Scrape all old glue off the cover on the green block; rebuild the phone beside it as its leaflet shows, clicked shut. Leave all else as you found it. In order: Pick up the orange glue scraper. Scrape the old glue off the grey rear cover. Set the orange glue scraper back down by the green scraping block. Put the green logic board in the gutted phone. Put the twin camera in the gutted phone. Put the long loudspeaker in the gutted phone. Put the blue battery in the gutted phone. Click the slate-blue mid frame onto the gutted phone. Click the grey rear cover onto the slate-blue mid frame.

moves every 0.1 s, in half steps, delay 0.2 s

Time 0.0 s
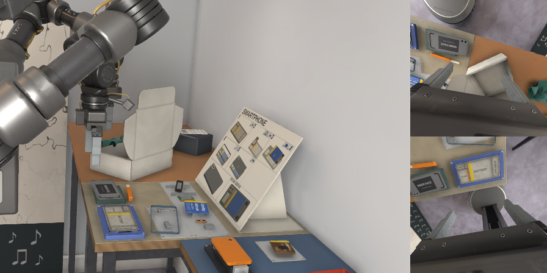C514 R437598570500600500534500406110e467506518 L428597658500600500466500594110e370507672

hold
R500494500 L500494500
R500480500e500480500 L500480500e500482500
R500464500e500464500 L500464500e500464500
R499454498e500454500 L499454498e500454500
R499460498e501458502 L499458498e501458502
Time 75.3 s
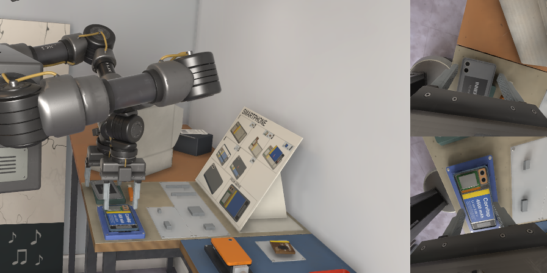C514 R456631572500600500596500530064e498537537 L432640639489596527593500536089e419534660

R500498500
hold
L498500499500500500479
hold
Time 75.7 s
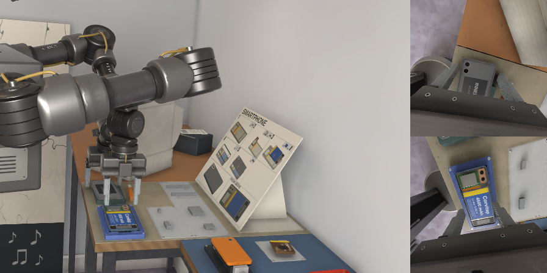C514 R457628572500600500596500530064e498534536 L433641639489596527593500536089e419535661

hold
hold
hold
L500500500
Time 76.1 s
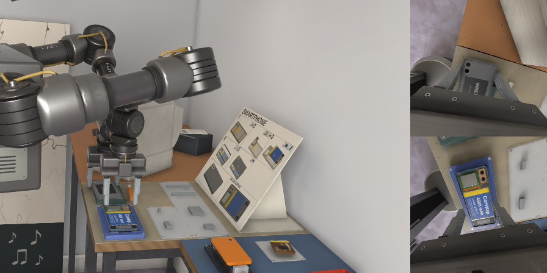C514 R457628572500600500596500530064e498534536 L432640639489596527593500536073e419535660

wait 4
R503496500502504507526 L500494497
R505490496505508514500 L498486496
R509480494508514526500e543506427 L497472490
R510472493509520537500e552514402 L498462486
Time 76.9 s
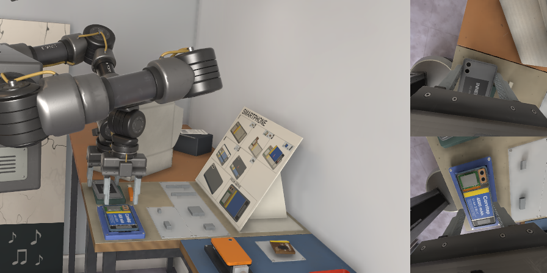C514 R457628572497600501596503528064e499534535 L432640639489596527593500536073e419534660

R516466492513526545500e558528378 L506458479498504493500
R516464492514526548500e550536375 L516458472497508485500
R516460492515528549500 L536458462493516472500
R515460494514528551500 L555458451490524460500
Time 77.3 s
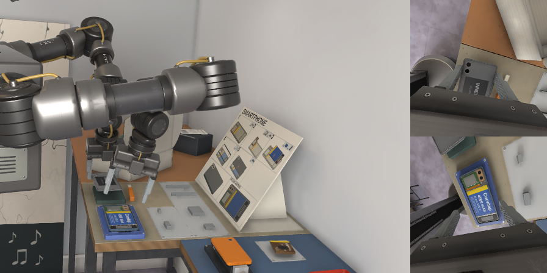C514 R460622571472595510595527514090e508537517 L433632636493596526594498534073e418529659

R518458496514528551500 L568456444489528452500e484476508
R519458495514528548500 L572458439487530447500e484488511
R522456494514528548500 L573456437486532446500e482500517
R520456493514528551500 L571454436486532446500
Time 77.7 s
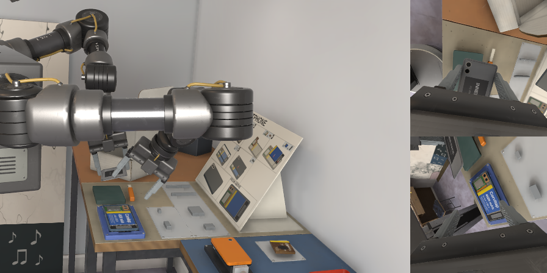C514 R463614570444579527582557501090e515547492 L444624625524595519594472520073e415523660

R521456496514528551500 L570454435486532446500
R524456495514528551500 L570454435486532446500
R525454497515528549500 L565452434487532445500
R525454497514528548500 L558450434487532445500
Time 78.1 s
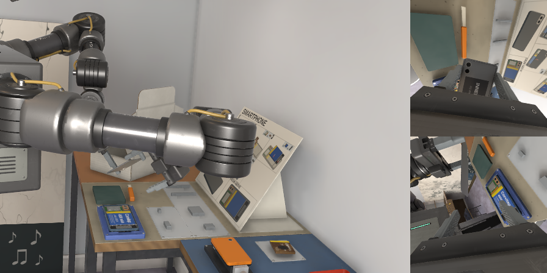C514 R468604568429552547557582494090e515558473 L459614612560580501580440504073e411525664

R524456495512526547500 L550452438487530447500
R524458495512524544500 L544454446486528452500
R522464497512522540500 L542456449486526452500
R520468497512518534500 L542454449488526450500e424700500
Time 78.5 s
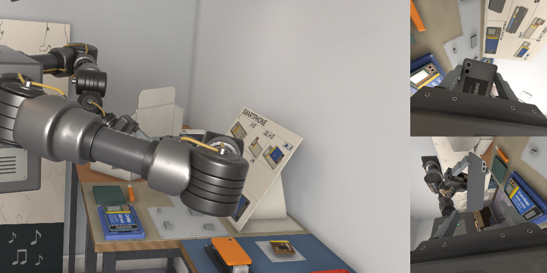C514 R473595567427523564525597494090e511569458 L470604598582553479554416495073e404549675

R515476497509514527500 L540452448488526450500e445674473
R510484497505510519500 L541450446488528450500e466640459
R506492499 L536456449488526453500e484608455
R502496501502502504500 L528466463491518463500
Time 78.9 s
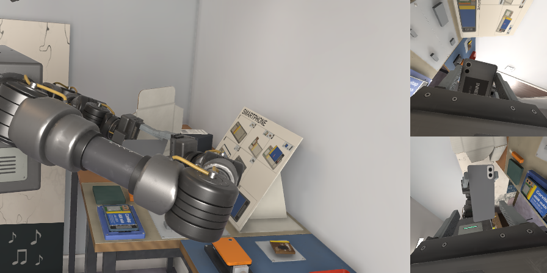C514 R477589566432503574503600499090e506577450 L479595587588523459523403496073e391586677

L515478477494512475500
L507490488
R500498500
hold
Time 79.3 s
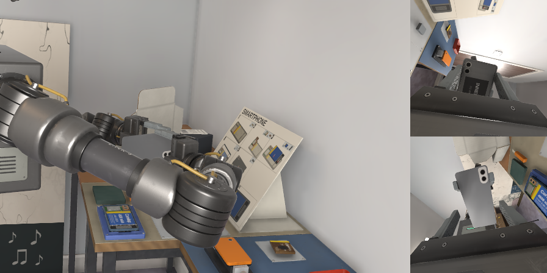C514 R478589566434500575500600500090e505579449 L484589581586501448501400500073e389601670

hold
R496500505
R490500510
R482500517500500497500
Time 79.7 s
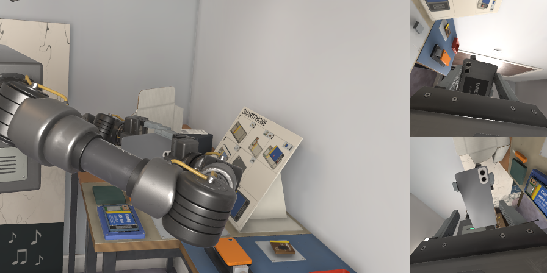C514 R478588566434500575500600500090e505578449 L484588580585500448500400500073e390602669

R479500521
R480500523
R483502519e506500515
R487500513
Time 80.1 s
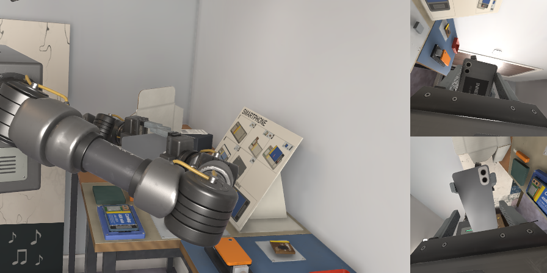C514 R474588570433501575501600500090e506579452 L484588580585500448500400500073e390602669

hold
R499500502
hold
R500500500501502498478
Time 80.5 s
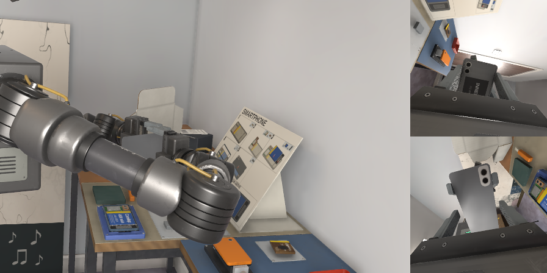C514 R472589572433501575501600500090e507579454 L484588580585500448500400500073e390602669

hold
R500500500500500500500
hold
hold
hold
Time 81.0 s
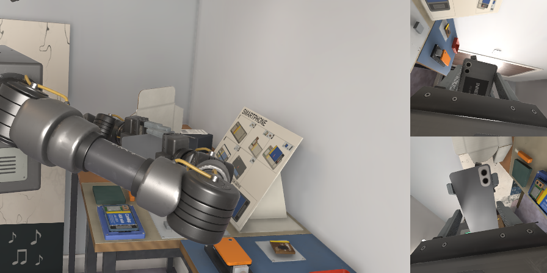C514 R472589572434501575502600500074e507579454 L484588580585500448500400500073e390602669

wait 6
L500500500501500498517
hold
hold
hold
hold
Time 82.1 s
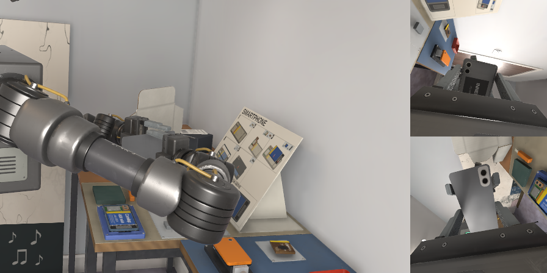C514 R472589572434501575502600500073e507579454 L484589580586500448500400500085e390602669

hold
L496500502
L488500506
R501500498 L473500515
R505500494 L454500528
R510502487498498496500 L435500539
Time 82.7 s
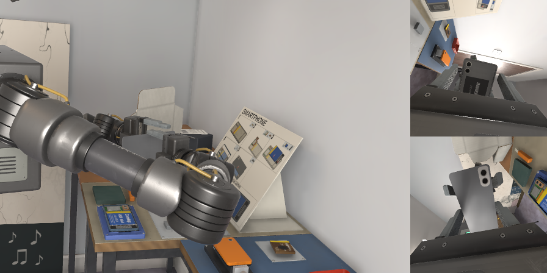C514 R472589572434501575501600500073e507579454 L483589581585500448500400499090e388602670

R510506480497496490500 L427500543
R505514481496490482500 L435500539
R494526488492482471500 L454500528
R482536497488476460500 L474500518
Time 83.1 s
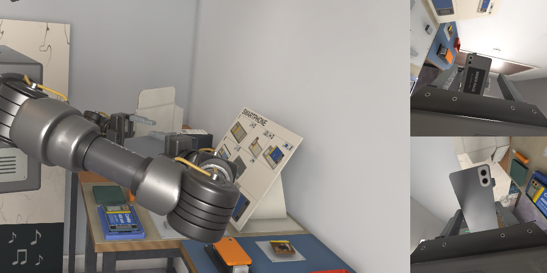C514 R474589570433503574504600499073e507578453 L471589588586500448500400499090e375601676

R476542505485474453500 L490500507
R472544507485472451500
R472544504484472448500
R475546503484472448500
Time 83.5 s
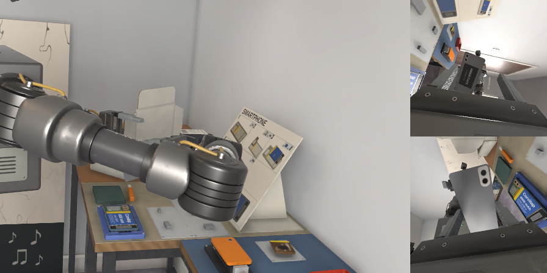C514 R471596569427526563529595495073e511569459 L465589592586500448500400499090e367599678

R476544505486472449500e514432581
R476544505486470449500e509430590
R476542505484470448500e503436598
R479542504484472448500e496442600
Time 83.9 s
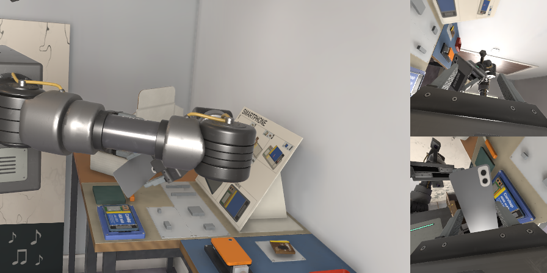C514 R466605570431557544562578495073e515557474 L465589592586500448500400499090e367599678

R479542504486472449500
R481540505486472449500
R482538507485472451500
R484538505485472451500
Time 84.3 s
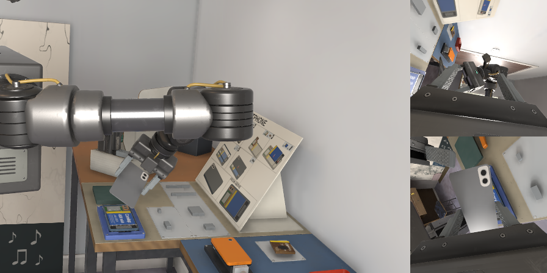C514 R462614571449583524586551504073e515545494 L465589592586500448500400500090e367599679

R484536505486472449500
R486536505486474452500
R488536506489478462500
R491538506492486474500
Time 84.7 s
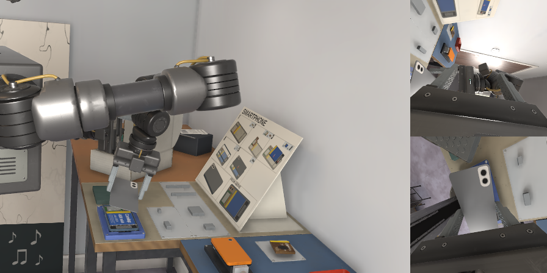C514 R458622572478597508596520519073e507536519 L465589592586500448500400500090e367599679

R494540501497492485500
R498536499
R501526498
R500516500500500500500
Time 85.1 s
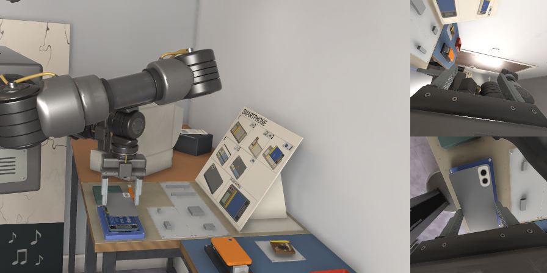C514 R456630573499600500596501529073e498536536 L464589592586500448500400500090e367599679

hold
hold
hold
hold
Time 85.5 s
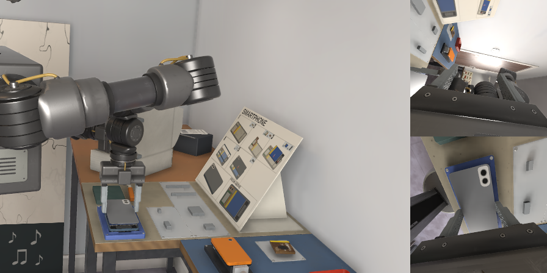C514 R456634573500600500595500530073e498539537 L465589592585500448500400499090e367599679

R501502498
R501506498
R500510497
R500512497e495502506
R501512498e495502506
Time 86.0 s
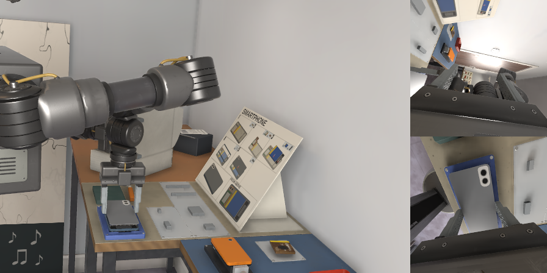C514 R456635573500600500595500530073e498539537 L465589592585500448500400500090e367599679

R500508500e496504505
Re499506502
R500502500500500500510
hold
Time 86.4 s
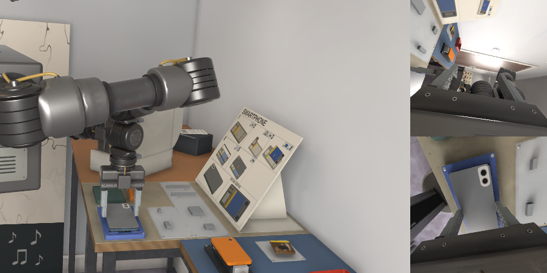C514 R456637572500600500595500530073e498540538 L465589592585500448500400499090e367599678

hold
hold
hold
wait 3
R500494500
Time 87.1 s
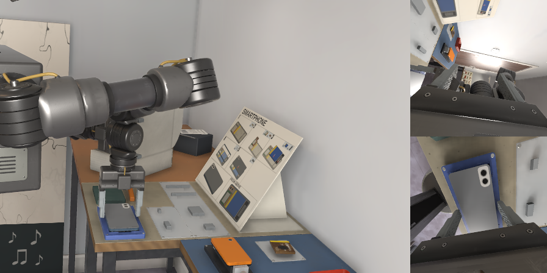C514 R456637572500600500595500530083e498540538 L465589592585500448500400500090e367599678

R500490500
R500488500
R498492499
hold
R500498500
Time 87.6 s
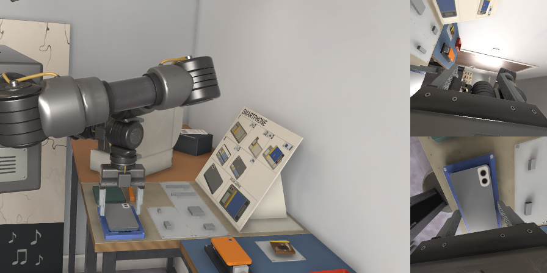C514 R457636572500600500595500530083e498539537 L465589592585500448500400500090e367599678

R500498500500500500473
hold
hold
hold
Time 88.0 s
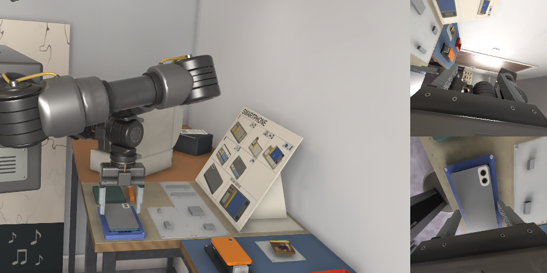C514 R456635572500600500595500530083e498539537 L465589592585500448500400500090e367599678

hold
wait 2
R500502500
R500504500
R500508500
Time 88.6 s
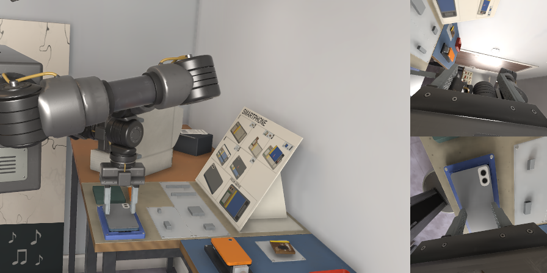C514 R456635572500600500595500530056e498539537 L465589592585500448500400500090e367599678

R500512500
R500516500
R501518498
R501522498
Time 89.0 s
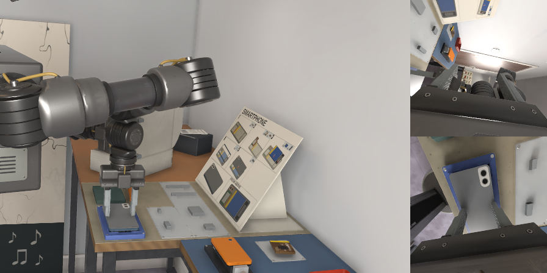C514 R456636572500600500595500530056e498540538 L465589592585500448500400499090e367599678

R500522500
R500524500
L503500502499500502500
hold
hold
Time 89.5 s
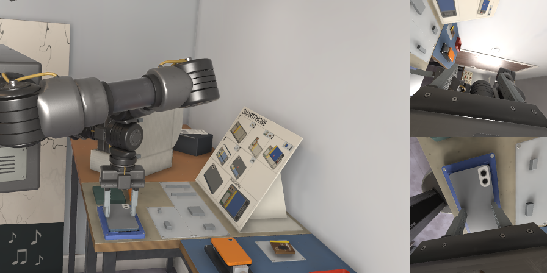C514 R456637572500600500595500530056e498541538 L464589592585500448500400499090e367599678

hold
R500514500
R500504500
R500484500
R500460497 L500500500
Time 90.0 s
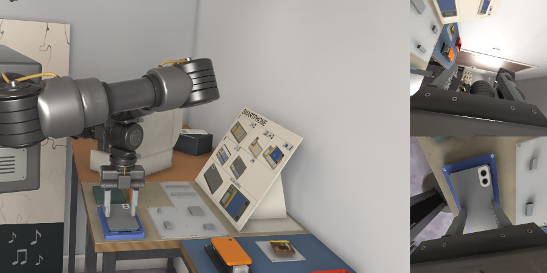C514 R456637572500600500595500530056e498541538 L464589592585500448500400500090e367599679

R504442488
R509436474500500500534
R520436455
R529440436e520440427
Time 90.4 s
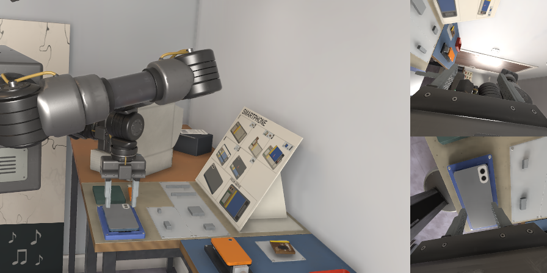C514 R457630572500600500595500530056e498535536 L465589592585500448500400500090e367599679

R533442427e523444414
R532446429
R525460444
R516474462
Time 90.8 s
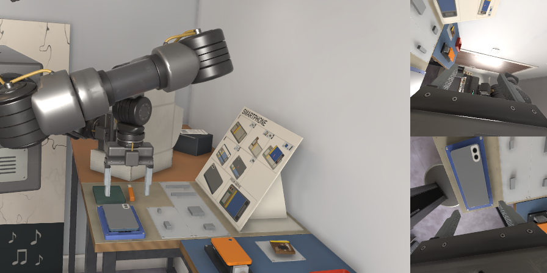C514 R463616558500600500595500530090e502524522 L465589592585500448500400500090e367599679

R507488480
hold
hold
hold
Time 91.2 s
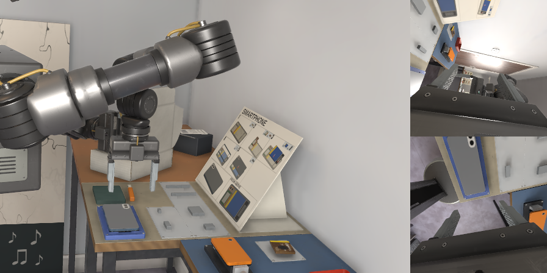C514 R466611551500600500595500530090e505519510 L465589592585500448500400500090e367599679

hold
hold
hold
hold
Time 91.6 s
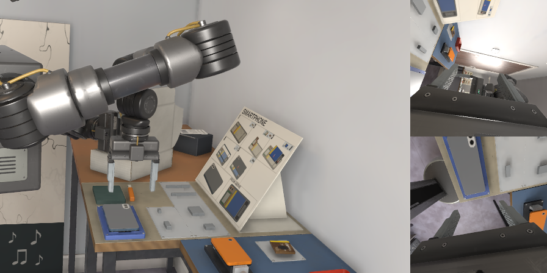C514 R466611551500600500595500530090e505519510 L465589592585500448500400500090e367599679

hold
hold
hold
hold
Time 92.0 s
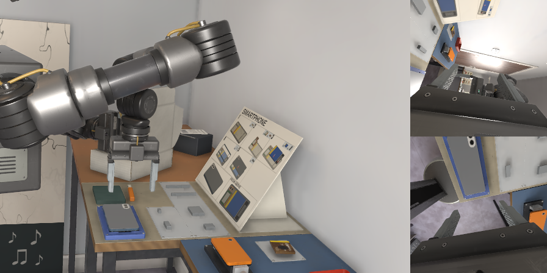C514 R465611551500600500595500530090e505519511 L465589592585500448500400500090e367599679

done
